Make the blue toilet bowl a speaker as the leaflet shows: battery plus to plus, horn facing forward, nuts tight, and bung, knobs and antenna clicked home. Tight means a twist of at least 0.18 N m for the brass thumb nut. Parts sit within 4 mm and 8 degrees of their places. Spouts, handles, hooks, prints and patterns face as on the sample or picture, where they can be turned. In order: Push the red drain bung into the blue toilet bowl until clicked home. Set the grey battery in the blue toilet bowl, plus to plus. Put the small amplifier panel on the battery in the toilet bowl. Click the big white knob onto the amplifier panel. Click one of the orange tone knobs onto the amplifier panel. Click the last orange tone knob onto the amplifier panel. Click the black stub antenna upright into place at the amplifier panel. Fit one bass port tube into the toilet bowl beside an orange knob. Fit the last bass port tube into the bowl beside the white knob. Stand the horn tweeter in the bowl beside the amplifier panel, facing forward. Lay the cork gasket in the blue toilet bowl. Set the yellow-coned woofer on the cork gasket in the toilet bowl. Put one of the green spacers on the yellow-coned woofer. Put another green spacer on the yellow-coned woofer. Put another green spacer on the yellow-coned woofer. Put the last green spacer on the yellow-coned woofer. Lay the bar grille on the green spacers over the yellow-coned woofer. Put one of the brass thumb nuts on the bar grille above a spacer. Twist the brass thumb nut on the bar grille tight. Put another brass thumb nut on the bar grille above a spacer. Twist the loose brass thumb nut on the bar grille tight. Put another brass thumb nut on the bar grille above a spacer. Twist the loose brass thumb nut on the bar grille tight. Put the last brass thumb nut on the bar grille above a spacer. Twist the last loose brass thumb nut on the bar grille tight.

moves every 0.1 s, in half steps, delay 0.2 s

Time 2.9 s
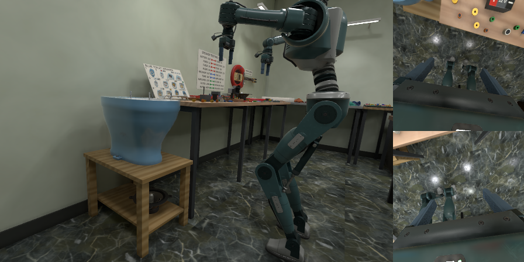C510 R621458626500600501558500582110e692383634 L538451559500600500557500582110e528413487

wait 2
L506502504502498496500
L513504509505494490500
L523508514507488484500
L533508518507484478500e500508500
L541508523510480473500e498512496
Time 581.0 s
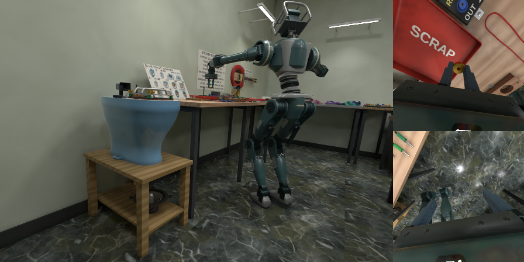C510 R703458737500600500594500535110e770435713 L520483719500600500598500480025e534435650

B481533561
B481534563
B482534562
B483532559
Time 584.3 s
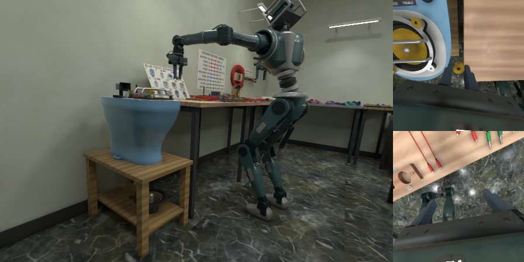C510 R641458716500600500574499567110e709435719 L465477563499600500576500565025e531421526

L482516403498478500500
L487526425498482500500
L491536453500486500500
L495538480
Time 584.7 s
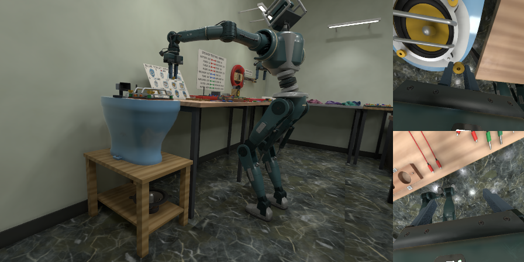C510 R641458716500600500574499567110e709435719 L461480541500600500563500577025e534419523

L498538494
L500534500
L500530500
L500518500
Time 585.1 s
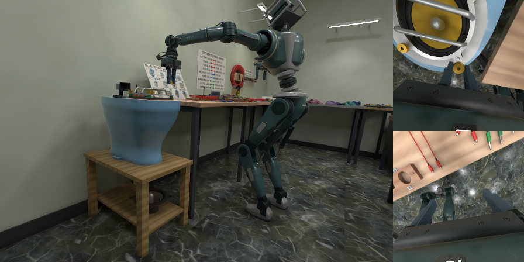C510 R641458716500600500574499567110e709435719 L460488537500600500560500580025e533421524

hold
hold
hold
hold
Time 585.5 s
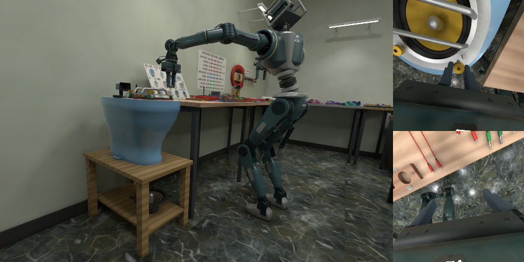C510 R641458716500600500574499567110e709435719 L460491537500600500560500580025e532421525

L504514498
L506528496
L506532496
L504526498
L502524500
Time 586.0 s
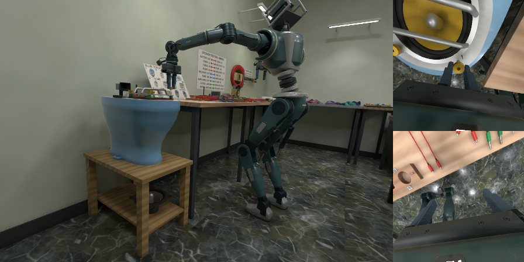C510 R641458716500600500574499567110e709435719 L461495536500600500560500580025e532422525

L500520500
hold
hold
hold
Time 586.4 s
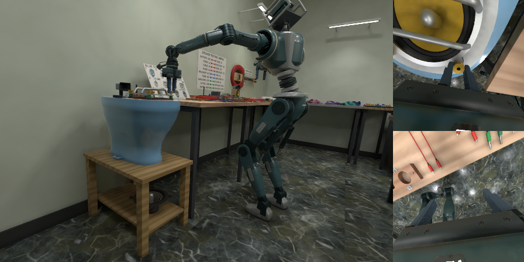C510 R641458716500600500574499567110e709435719 L461500536500600500560500580025e532423525

L502500500500542500500
L502500500500584500500
L502500502500602500500
L502500502500602500500
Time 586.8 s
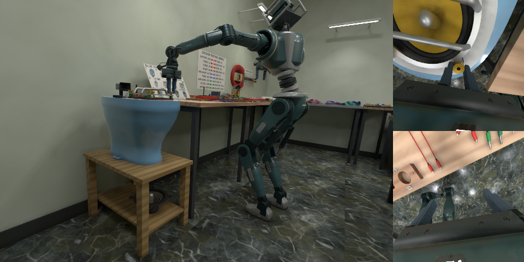C510 R641458716501600500574499567110e709435719 L461500536500600500575500566025e532423525

L502500502500602500500
L504500502500604500500
L504500502500604500500
L504500502500606500500
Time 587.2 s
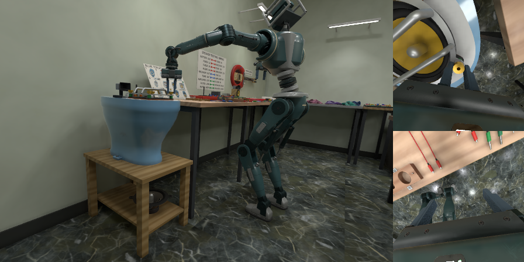C510 R641458716501600500574499567110e709435719 L461500536499600500600500498025e532423525

L504500502500604500500
L506500502500604500500
L506500502500604498500
L506500500500596498500
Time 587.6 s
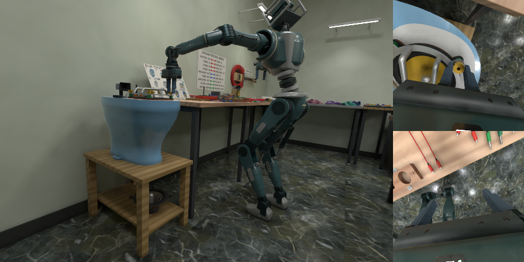C510 R641458716501600500574499567110e709435719 L460500536499600499571500429025e532423525

L506500500500562498500
L508500501500518498510
L508500501500460498508
L508500501500414496500
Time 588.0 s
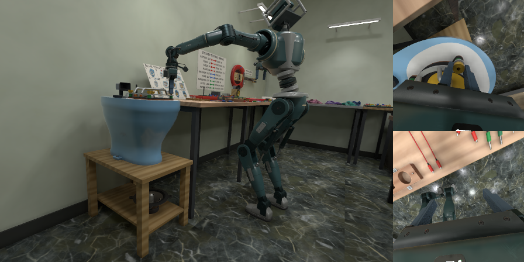C510 R641458716501600500574499567110e709435719 L460500536498600500523500403025e532422525

L508500501502392498500
L506500500502388498500
L502500500500386498500
L500500502500388498500
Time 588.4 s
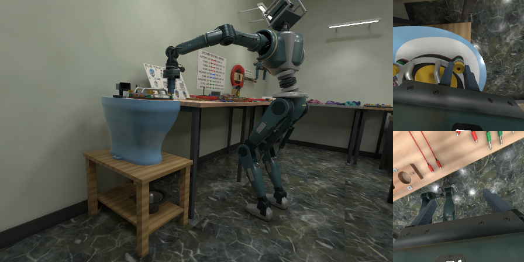C510 R641458716500600500574499567110e709435719 L461500536499600500582501443033e532422525

L500500500500388500500
L500500498500388500500
L500500500500388500500
L500500500500388500500
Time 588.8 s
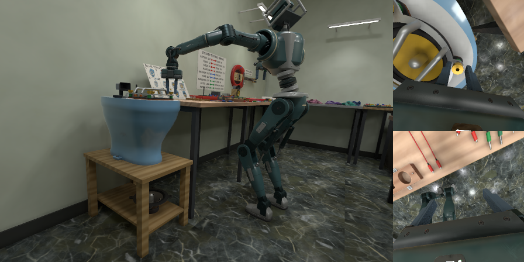C510 R641458716500600500574499567110e709435719 L461500536499600500599501512033e532423525

L500500500500388500500
L500500500500390500500
L500500500500388500500
L500500500500388500500
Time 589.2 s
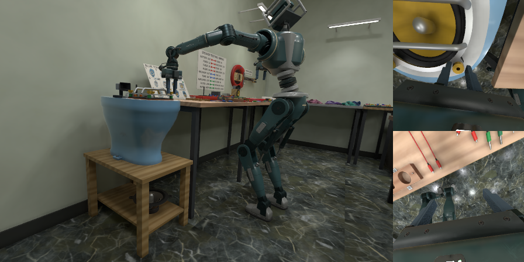C510 R641458716500600500574499567110e709435719 L461500537499600500558501582033e532423525

L500500500500388500500
L500500500500390500500
L500500500500390500500
L500500500500388500500
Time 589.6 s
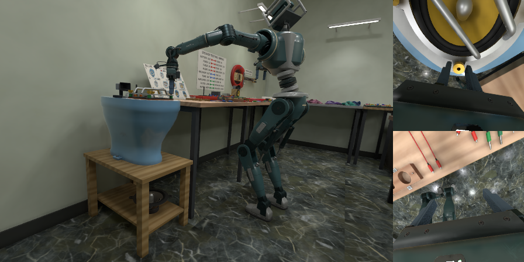C510 R641458716500600500574499567110e709435719 L461500537499600500479500598033e532423525

L500500500500388500500
L500500500500390500500
L500500500500390500500
L500500500500388500500
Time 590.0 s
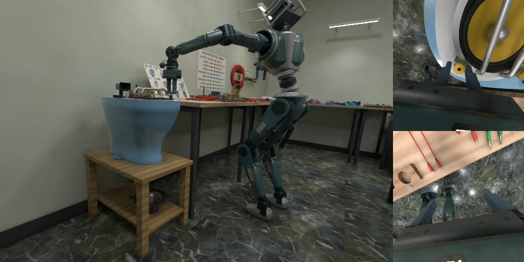C510 R641458716500600500574499567110e709435719 L461500537500600500409500542033e532423525

L500500500500388500500
L500500500500388500500
L500500500500388500500
L500500500500396500500
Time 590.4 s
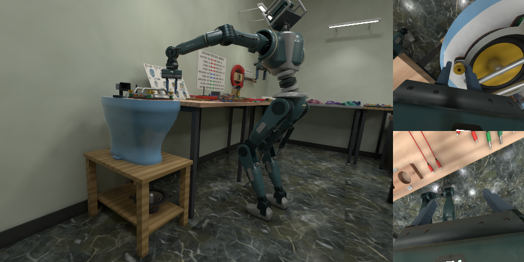C510 R641458716500600500574499567110e709435719 L461500537500600500408500461033e532423525

L500500500498434500500
L500500500498484500467
L500500500500542500500
L500500500502588500500
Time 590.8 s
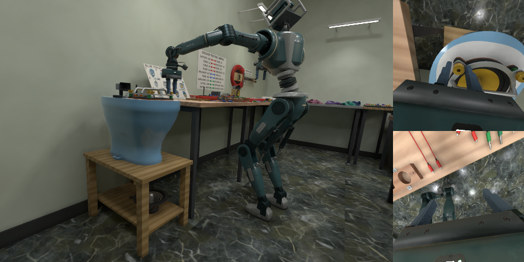C510 R641458716500600500574499567110e709435719 L461500536500600500437499422033e532423525

L502500502500608500500
L502500502500612500500
L502500502500614500500
L504500502500612498500
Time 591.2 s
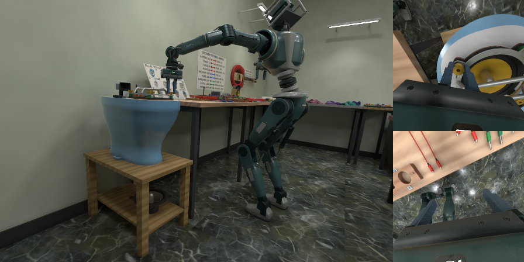C510 R641458716501600500574499567110e709435719 L461500536499600499404499474024e532423525

L504500502500612498500
L506500502500612498500
L506500502500612498500
L506500500500612498500
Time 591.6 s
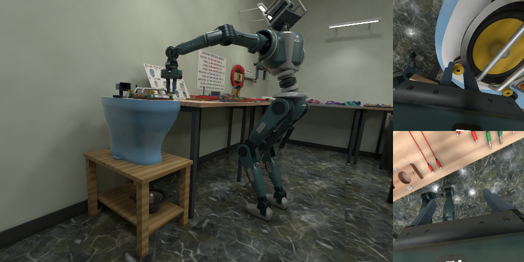C510 R641458716501600500574499567110e709435719 L461500536498600500422499562024e532423525

L506500500500612498500
L506500500500612498500
L506500500498612498500
L506500500498614498500
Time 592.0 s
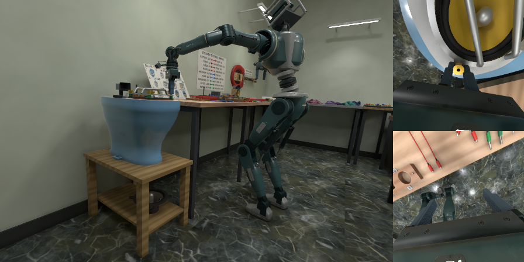C510 R641458716501600500574499567110e709435719 L460500537498600500482500598024e532423525

L506500498498614498500
L506500498498612498500
L506500498498612498500
L506500498498612500500
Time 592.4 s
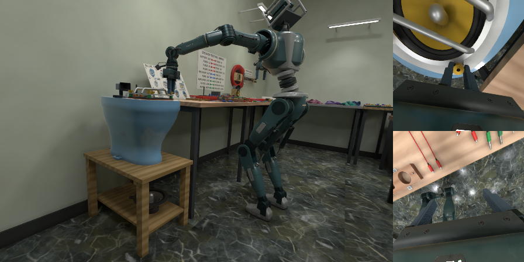C510 R641458716501600500574499567110e709435719 L461500537499600500569501572024e532423525

L504500498498612500500
L504500498498612500500
L504500498498612500500
L504500498498612500500
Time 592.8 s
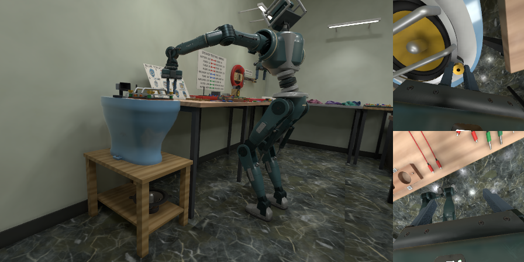C510 R641458716501600500574499567110e709435719 L461500537499600500600501509024e532423525

L504500498498612500500
L504500498498612500500
L504500498500612498500
L502500498498606498500
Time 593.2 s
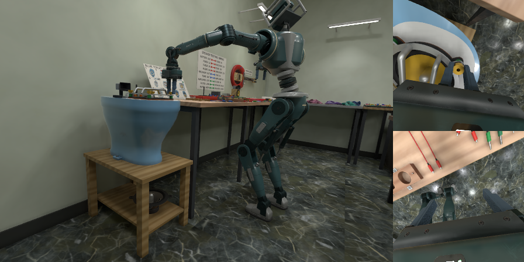C510 R641458716501600500574499567110e709435719 L461500537499600500574501433024e532423525

L502500498498566500500
L502500498500524500500
hold
hold
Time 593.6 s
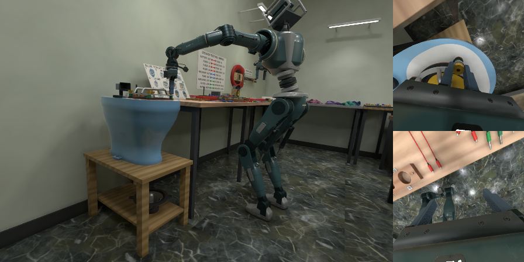C510 R641458716501600500574499567110e709435719 L461500537499600500522500403024e532423525

L502498498500454500510
L502498498500408500500
L502500500500388500500
L500500502500388498500
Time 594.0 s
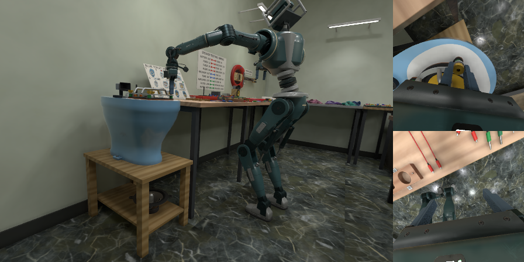C510 R641458716500600500574499567110e709435719 L461500537499600500543501410032e532422525

L500500500500390498500
L500500500500388500500
L500500500500388500500
L500500500500390500500
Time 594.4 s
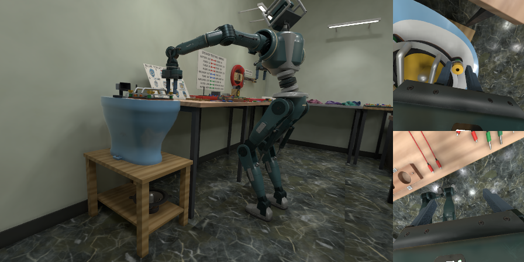C510 R641458716500600500574499567110e709435719 L461500537499600500598501481034e532423525

L500500500500390500500
L500500500500388500500
L500500500500388500500
L500500500500388500500
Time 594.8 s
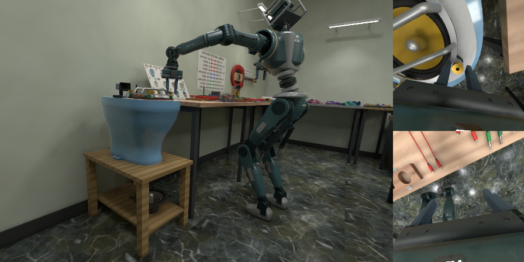C510 R641458716500600500574499567110e709435719 L461500537499600500586501550034e532423525

L500500500500390500500
L500500500500390500500
L500500500500388500500
L500500500500388500500
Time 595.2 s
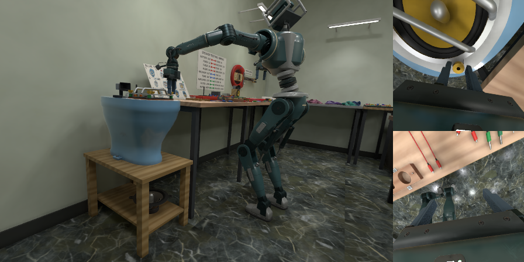C510 R641458716500600500574499567110e709435719 L461500537499600500521500598034e532423525

L500500500500388500500
L500500500500390500500
L500500500500388500500
L500500500500388500500
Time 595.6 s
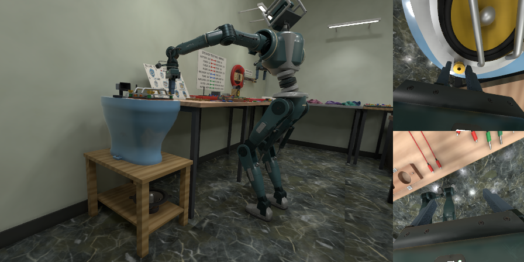C510 R641458716500600500574499567110e709435719 L461500537499600500442500581034e532423525

L500500500500388500500
L500500500500388500500
L500500500500390500500
L500500500500390500500
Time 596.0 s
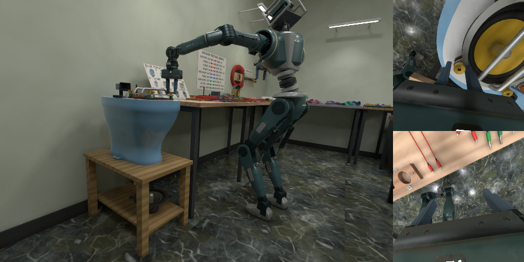C510 R641458716500600500574499567110e709435719 L461500537499600499401499512034e532423525

L500500500500388500500
L500500500500396502500
L500500500500434502500
L500500500500484500467
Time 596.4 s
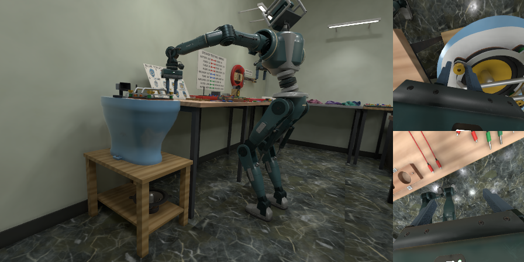C510 R641458716500600500574499567110e709435719 L461500537500600500423499436034e532423525

L500500500500542500500
L500500500500588500500
L502500502500610500500
L502500502500612498500
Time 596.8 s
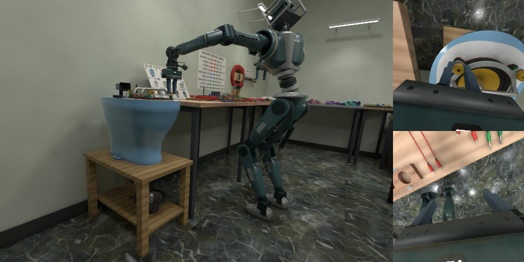C510 R641458716501600500574499567110e709435719 L461500536499600500422499438025e532423525

L502500502500612498500
L504500502500614500500
L504500502500614498500
L506500502500614498500
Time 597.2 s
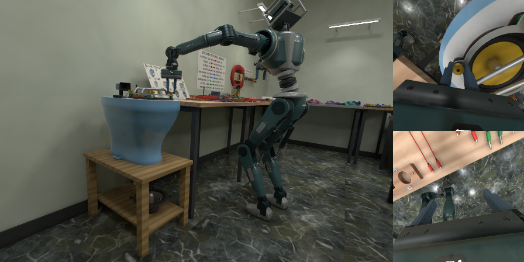C510 R641458716501600500574499567110e709435719 L461500536499600500401499515025e532423525

L506500502500614498500
L506500502500612498500
L508500503500612498500
L508500501498614498500
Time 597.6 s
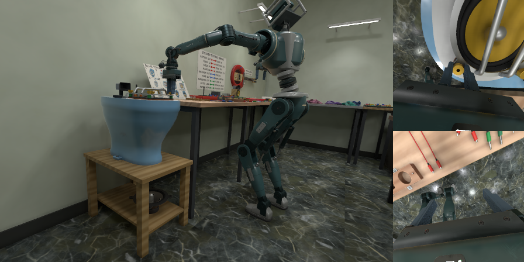C510 R641458716501600500574499567110e709435719 L460500537498600500453499588025e532423525

L508500501498614498500
L508500501498614498500
L508500499498614498500
L508500499498612498500
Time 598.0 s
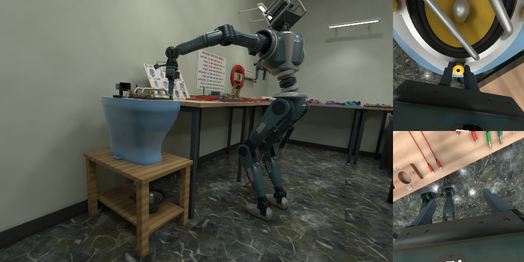C510 R641458716501600500574499567110e709435719 L460500537498600500524500597025e532423525

L508500497498612498500
L506500496498614500500
L506500496496614500500
L506500496496612500500
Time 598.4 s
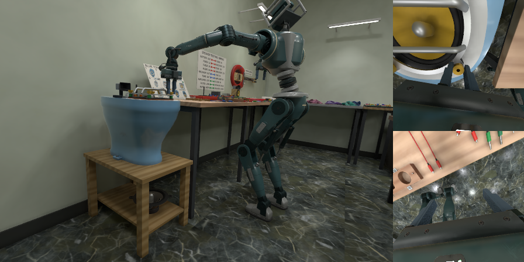C510 R641458716501600500574499567110e709435719 L460500537499600501593501538025e532423525

L504500496498612500500
L504500494498614500500
L504500494498614500500
L502500496498612500500
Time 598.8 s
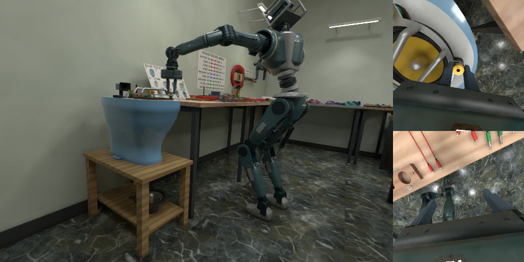C510 R641458716500600500574499567110e709435719 L461500537499600500595501467025e532423525

L502500496498612500500
L502500496500604500500
L500500496500568500500
hold
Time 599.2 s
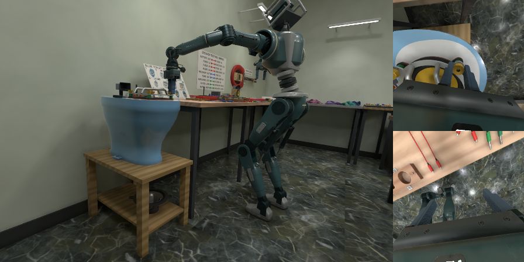C510 R641458716500600500574499567110e709435719 L461500537499600500532500405025e532423525

L500500498
hold
L500500498500492500510
L500500498498454500508
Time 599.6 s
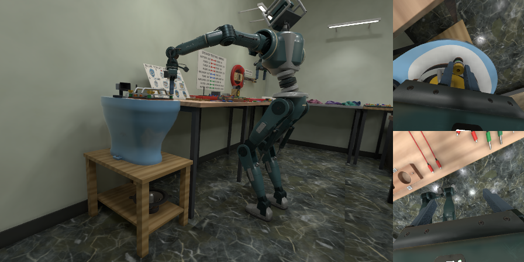C510 R641458716500600500574499567110e709435719 L461500537499600500521500402025e532423525

L500500500500414500500
L500500502500394500500
L500500500500390500500
L500500500500390500500
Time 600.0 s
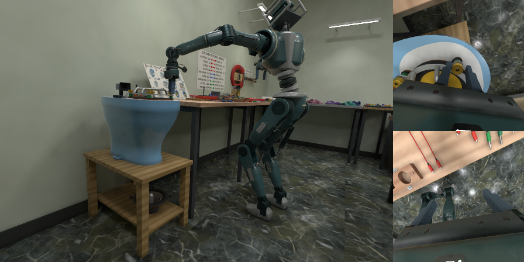C510 R641458716500600500574499567110e709435719 L461500537499600500568500426033e532423525

L500500500500390500500
L500500500500388500500
L500500500500390500500
L500500500500390500500
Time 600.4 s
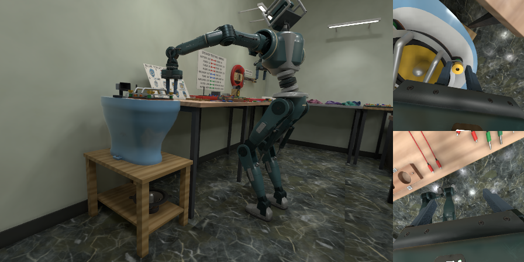C510 R641458716500600500574499567110e709435719 L461500537499600500600501500033e532423525

L500500500500390500500
L500500500500390500500
L500500500500390500500
L500500500500390500500
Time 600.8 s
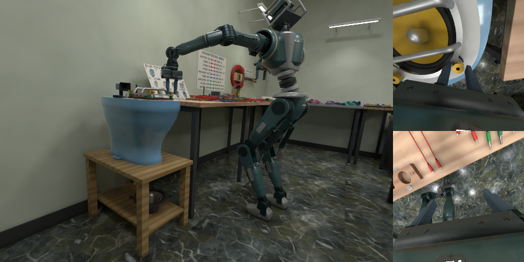C510 R641458716500600500574499567110e709435719 L461500537499600500576501565033e532423525

L500500500500388500500
L500500500500390500500
L500500500500390500500
L500500500500390500500
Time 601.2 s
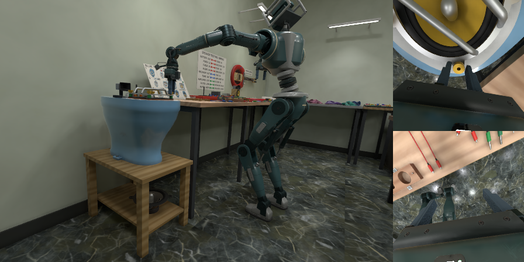C510 R641458716500600500574499567110e709435719 L461500537499600500494500600033e532423525

L500500500500390500500
L500500500500388500500
L500500500500390500500
L500500500500390500500
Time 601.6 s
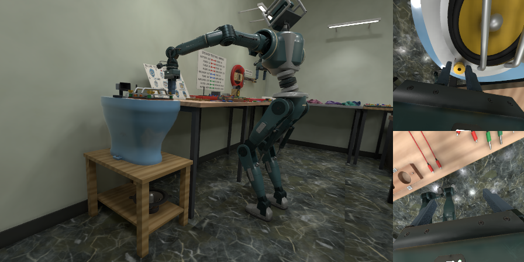C510 R641458716500600500574499567110e709435719 L461500537499600500423500563033e532423525

L500500502500398500500
L500500502500436500500
L500500500500484500467
L500500500500540500500
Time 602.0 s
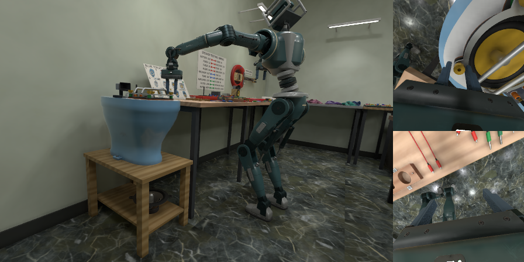C510 R641458716500600500574499567110e709435719 L461500537499600500400500503033e532424525

L500500500500584500500
L504500500500606500500
L504500500500610500500
L504500500500610500500
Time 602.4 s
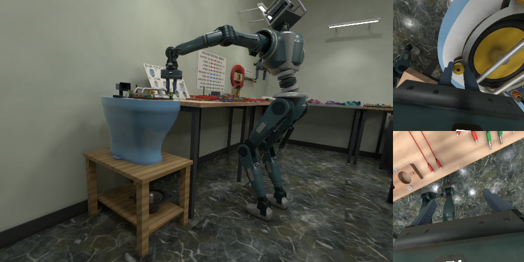C510 R641458716501600500574499567110e709435719 L460500537499600500412499548025e532424525

L504500500500606500500
L506500500500580498500
L506500500500554498500
L506500500500542498500
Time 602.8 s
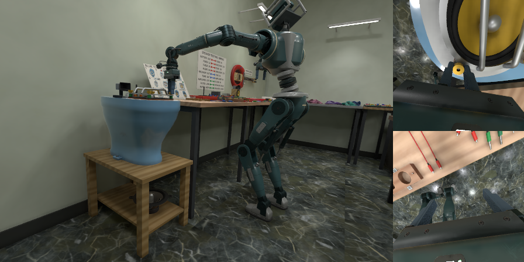C510 R641458716501600500574499567110e709435719 L460500537498600500460500592025e532423525

L506500500500538498500
L506500500500536498500
L506500498500542498500
L506500498500568498500
